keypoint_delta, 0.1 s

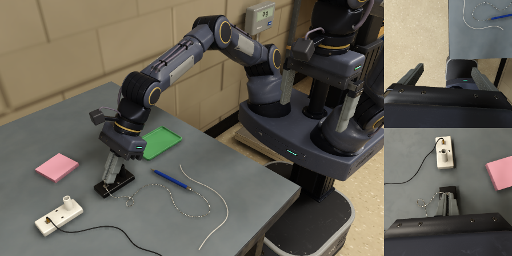R -200 550 568, -38 85 -37, -71 -1 70, 3. L 221 330 515, 0 100 0, -64 0 77, 110. Camera 585, 0 58 81, 100 1 0

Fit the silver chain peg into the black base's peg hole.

R499503500498500503504500497 L500500500500500500500500500
